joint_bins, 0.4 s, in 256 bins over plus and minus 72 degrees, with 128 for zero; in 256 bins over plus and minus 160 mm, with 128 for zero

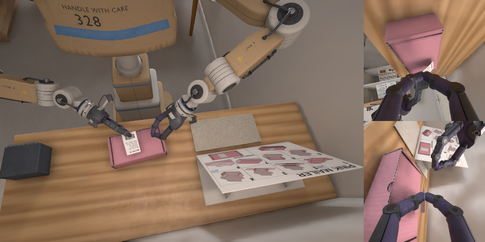R joints 48 38 -102 114 24 -24 63, 388 -10 118, 58 76 -29, 40 5 92, 0, tips 0 -6 145, 0 6 146. L joints 94 41 -114 112 -25 -2 -24, 406 84 139, 20 -66 -73, 98 6 20, 0, tips 0 4 145, 0 -5 146. Torso joints 565. Base. Camera 618 104 754, -37 13 -92, 16 98 7

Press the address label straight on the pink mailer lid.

128 128 128 126 126 129 131 0 128 128 128 128 128 128 126 121 130 125 128 124 132 0 128 128 128 128 128 128 128 128 128 128
